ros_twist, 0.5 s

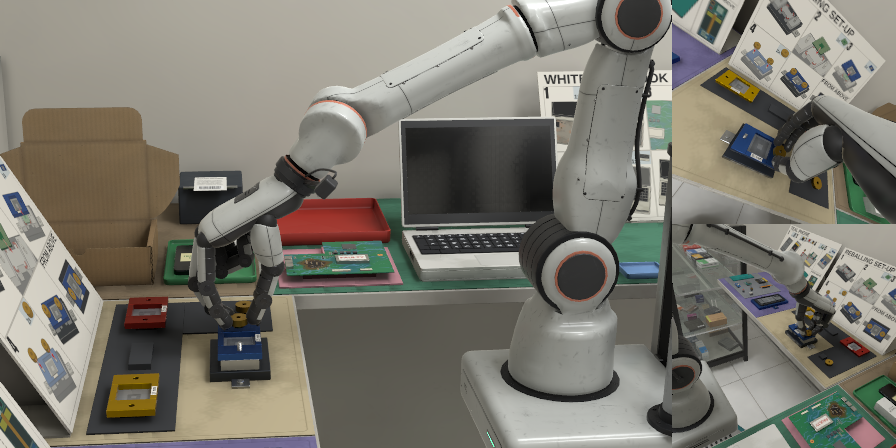R 526 14 60, 0 1 -100, 100 -8 0, 16, tips 21 46 176, 34 84 178, 9 83 178, -14 61 79, -31 59 72. Base. Camera 549 1448 648, -10 -95 -31, -99 11 1

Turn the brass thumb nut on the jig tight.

twist: {linear: {x: 0.000, y: 0.001, z: 0.000}, angular: {x: -0.01, y: 0.01, z: -0.89}}
gripper: {position: 0.001}
thumb: {thumb_x: 0.000, thumb_y: 0.000, thumb_z: 0.000}
index: {index_x: 0.000, index_y: 0.000, index_z: 0.000}
middle: {middle_x: 0.000, middle_y: 0.000, middle_z: 0.000}
ring: {ring_x: 0.000, ring_y: 0.000, ring_z: 0.000}
little: {little_x: 0.000, little_y: 0.000, little_z: 0.000}
cmd_vel: {linear: {x: 0.000, y: 0.000}, angular: {z: 0.000}}
